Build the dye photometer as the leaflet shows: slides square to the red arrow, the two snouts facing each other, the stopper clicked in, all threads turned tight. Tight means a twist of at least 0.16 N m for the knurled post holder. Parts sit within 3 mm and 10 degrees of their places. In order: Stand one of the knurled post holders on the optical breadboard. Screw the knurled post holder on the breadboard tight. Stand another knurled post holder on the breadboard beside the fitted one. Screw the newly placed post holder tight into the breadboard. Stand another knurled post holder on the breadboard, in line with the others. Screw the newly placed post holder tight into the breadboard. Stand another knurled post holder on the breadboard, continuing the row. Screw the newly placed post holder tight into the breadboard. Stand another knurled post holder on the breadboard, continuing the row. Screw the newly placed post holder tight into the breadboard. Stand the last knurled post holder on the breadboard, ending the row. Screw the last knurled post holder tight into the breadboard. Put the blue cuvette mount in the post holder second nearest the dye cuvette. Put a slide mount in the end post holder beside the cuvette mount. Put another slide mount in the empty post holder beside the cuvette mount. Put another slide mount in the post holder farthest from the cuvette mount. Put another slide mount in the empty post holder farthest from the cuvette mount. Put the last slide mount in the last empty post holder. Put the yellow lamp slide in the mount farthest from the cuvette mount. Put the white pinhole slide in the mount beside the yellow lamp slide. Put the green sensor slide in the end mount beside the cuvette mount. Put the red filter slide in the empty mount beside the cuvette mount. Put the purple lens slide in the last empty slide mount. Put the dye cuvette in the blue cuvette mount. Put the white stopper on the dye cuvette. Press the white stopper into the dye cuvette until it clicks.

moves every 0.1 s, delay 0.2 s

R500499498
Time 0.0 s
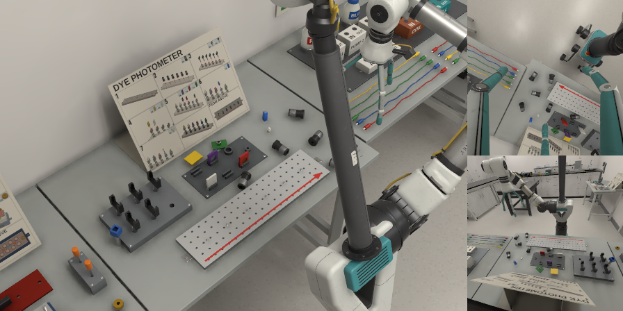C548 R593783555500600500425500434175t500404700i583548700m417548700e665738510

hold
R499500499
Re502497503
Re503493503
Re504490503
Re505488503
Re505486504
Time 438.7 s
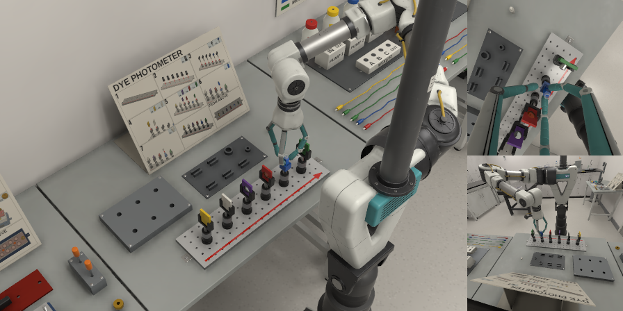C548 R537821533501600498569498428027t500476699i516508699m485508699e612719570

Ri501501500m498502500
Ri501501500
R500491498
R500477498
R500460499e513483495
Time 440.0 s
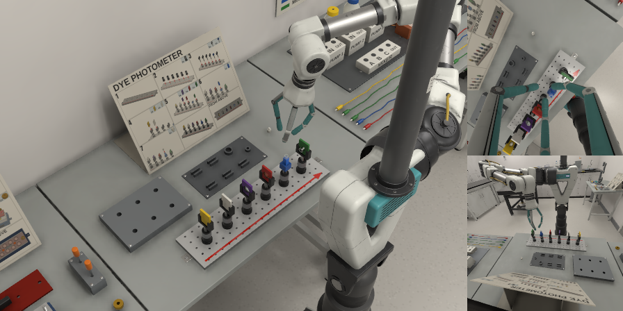C548 R538806546478597511572523435032t500478699i519511700m481511699e640719564

R512531554523491527500
R512533553524492526500
R511535552524493525500
R511539544520494521500
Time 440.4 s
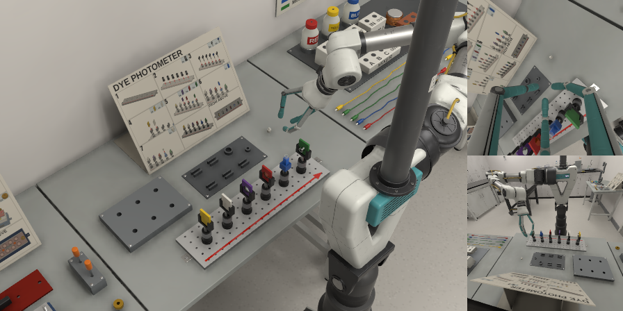C548 R540815566449582527566557451032t500478699i519511700m481511699e664734553

R508543532515495515500
R505543518509497510500
R502538507505498505500e491510505
R500532501e492511506
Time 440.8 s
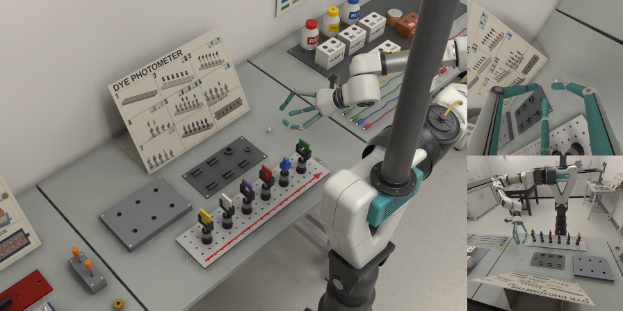C548 R541826581431562538554578469032t500478699i519511700m481511699e670740548

R500525499e495513503
R500516498
hold
hold
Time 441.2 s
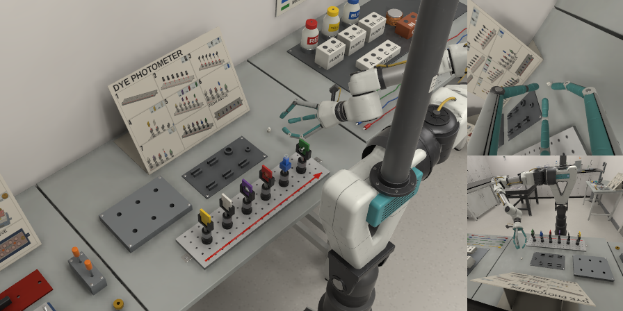C548 R542836582429559539551581472032t500478699i519511700m481511699e668743550

hold
hold
hold
R492505503t500504500i496498500m503498500e493507504
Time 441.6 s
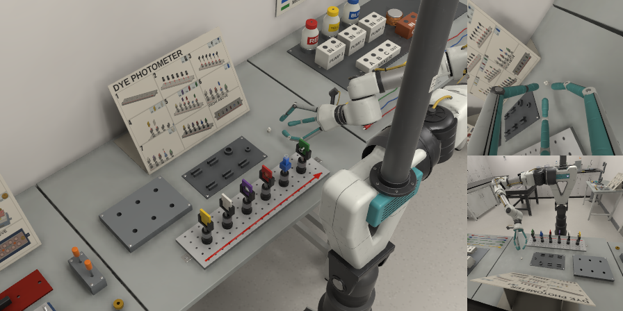C548 R542837582429559539551581471032t500478699i519511700m481511699e667744550

R484511506m504498500e487513509
R478517509t500501500i497499499m502499500e481520512
R475518510t500505498i492496497m507496498e479523512
R477517510t500501500i498499500m501499500e481522510
R479515509t500505499i495497499m505497499
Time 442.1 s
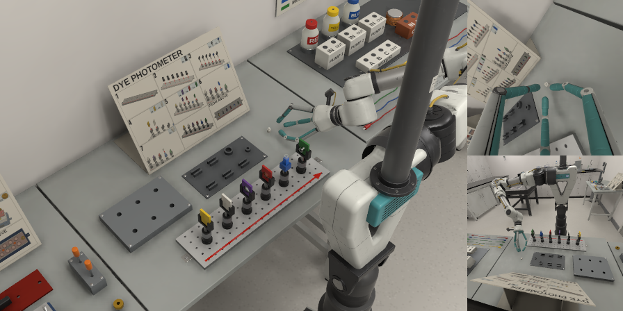C548 R537841584429559539552581471024t500481699i515509699m484509699e662749554

R482514508t500498501i504502501m497502501
R484511507
R489508505i504502501m497502501
hold
